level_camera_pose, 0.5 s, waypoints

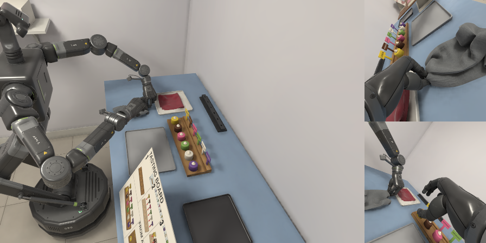R -163 768 966, 31 73 60, 34 -68 65, 46, tips 15 17 124, 24 77 125, 6 78 125, -10 40 66, -21 39 59. L -155 934 1210, 1 100 -3, -41 4 91, 0, tips 14 -40 125, 24 -48 125, 6 -49 126, -10 -40 58, -21 -40 53. Base. Camera 1770, 5 66 75, 100 -7 0
R459692491531573560534432565046t500500500i500500500m500500500r500500500l500500500 L461733553501600497459504591000t500500500i500500500m500500500r500500500l500500500 B500500500

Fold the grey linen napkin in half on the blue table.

Rl501500499 L460728552t506462480i493518491m497517489r499498498l500499499
